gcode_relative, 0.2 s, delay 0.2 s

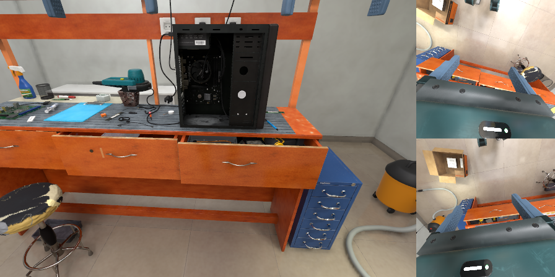R 433 -167 1394, 0 0 -100, 0 100 0, 110. L 408 131 1392, 1 -4 -100, 1 100 -4, 110. Base. Head 0 29. Camera 120 0 1361, 88 0 -48, 0 -100 0

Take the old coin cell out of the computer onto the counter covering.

T2 G91 G1 X22.2 Y-17.4 Z-27.3 A-3.5 B-0.8 C-0.2 S110.0
